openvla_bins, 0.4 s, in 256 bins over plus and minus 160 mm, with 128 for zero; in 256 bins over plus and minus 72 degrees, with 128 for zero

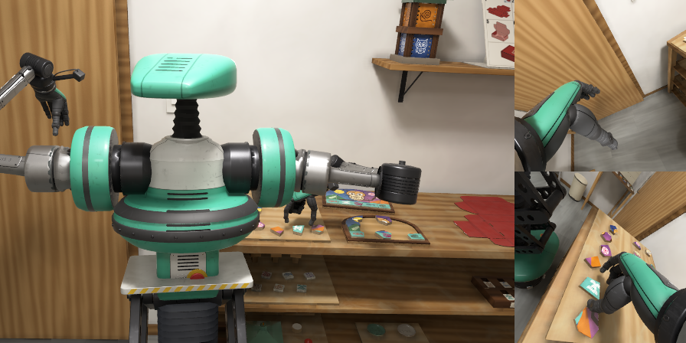R 137 161 1454, -7 94 34, -99 -11 8, 42, tips 15 8 124, 15 86 125, 7 43 74, -10 40 66, -21 39 60. L -597 -135 1345, -5 94 34, 16 35 -92, 96, tips 15 12 123, 21 -106 124, 4 -106 125, -13 -107 122, -28 -104 102. Base. Camera 681, 5 -94 -33

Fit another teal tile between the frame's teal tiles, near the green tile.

127 131 129 128 128 127 112 128 128 128 128 128 128 128 128 128 128 128 128 128 128 128 128 128 128 128 128 128 255 128 128 128 128 128 128 128 128 128 128 128 128 128 128 128 128 128 128
